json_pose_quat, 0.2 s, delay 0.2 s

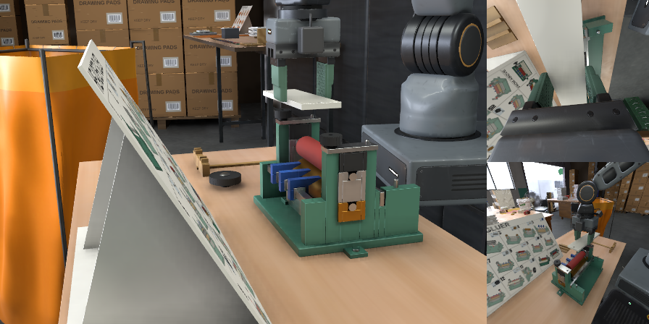R 356 225 181, 0 -1 -100, -99 -15 0, 55. Base. Camera 490 1069 297, -5 -97 -25, -100 6 -3
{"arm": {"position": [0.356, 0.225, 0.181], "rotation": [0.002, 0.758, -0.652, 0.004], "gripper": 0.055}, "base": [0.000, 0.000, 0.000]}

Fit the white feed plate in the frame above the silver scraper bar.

{"arm": {"position": [0.278, 0.288, 0.165], "rotation": [0.005, 0.766, -0.643, 0.002], "gripper": 0.044}}
